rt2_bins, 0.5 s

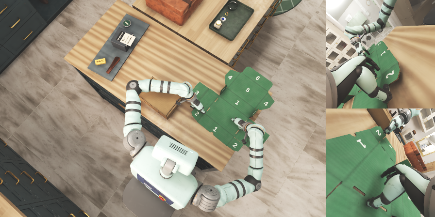R 557 -167 14, 14 -3 -99, 23 97 0, 46, tips 12 -1 104, 12 80 105, 5 37 62. L 481 73 35, -4 -14 -99, -6 99 -14, 29, tips 13 -10 91, 13 -66 92, 5 -37 62. Base. Camera 76 -33 1444, 20 20 -96, 60 -80 -4

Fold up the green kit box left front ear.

0 128 128 128 128 128 128 157 128 128 127 128 128 128 128 128 128 124 86 146 123 128 128 184 128 128 128 128 132 127 128 128 128 128 128 128
